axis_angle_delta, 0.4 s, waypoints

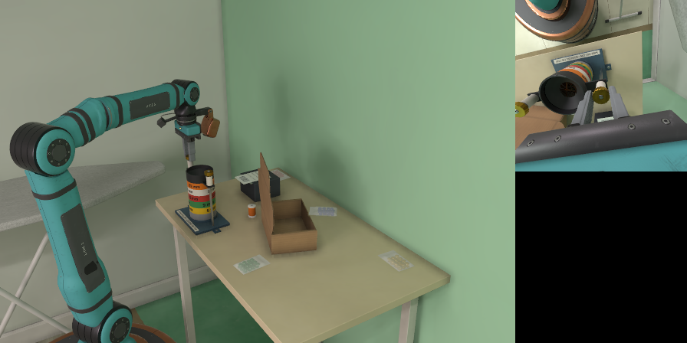R 501 180 209, 0 0 -100, 10 100 0, 29. Camera -273 -1287 870, 54 74 -41, 80 -60 -3

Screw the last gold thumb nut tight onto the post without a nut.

position: 0.1 0.0 0.0; rotation: 0.00 -0.01 -1.00 55.6; gripper: 1.8
